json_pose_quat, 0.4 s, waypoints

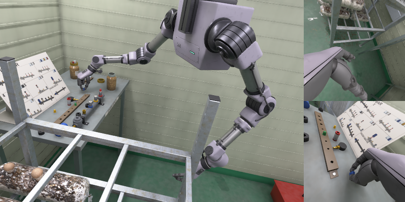R 502 -551 915, 5 2 -100, 98 19 6, 0, tips 14 35 124, 21 55 126, 5 44 70, -11 40 62, -27 38 56. L 50 135 758, 29 -85 -44, -56 -52 64, 96, tips 15 12 123, 26 -105 124, 5 -106 125, -16 -106 122, -40 -102 103. Base. Camera 547 742 1546, -36 -80 -48, -93 34 13
{"right": {"position": [0.502, -0.551, 0.915], "rotation": [0.013, 0.637, 0.770, 0.025], "gripper": 0.000, "thumb": [0.014, 0.035, 0.124], "index": [0.021, 0.055, 0.126], "middle": [0.005, 0.044, 0.070], "ring": [-0.011, 0.040, 0.062], "little": [-0.027, 0.038, 0.056]}, "left": {"position": [0.050, 0.135, 0.758], "rotation": [0.450, 0.828, -0.188, 0.276], "gripper": 0.096, "thumb": [0.015, 0.012, 0.123], "index": [0.026, -0.105, 0.124], "middle": [0.005, -0.106, 0.125], "ring": [-0.016, -0.106, 0.122], "little": [-0.040, -0.102, 0.103]}, "base": [0.000, 0.000, 0.000]}

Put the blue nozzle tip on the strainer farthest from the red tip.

{"right": {"position": [0.494, -0.466, 0.948], "rotation": [0.009, 0.548, 0.836, 0.029], "thumb": [0.016, 0.046, 0.121], "index": [0.020, 0.044, 0.122], "middle": [0.005, 0.044, 0.066], "ring": [-0.011, 0.041, 0.057], "little": [-0.027, 0.039, 0.053]}, "left": {"position": [0.049, 0.136, 0.758]}}
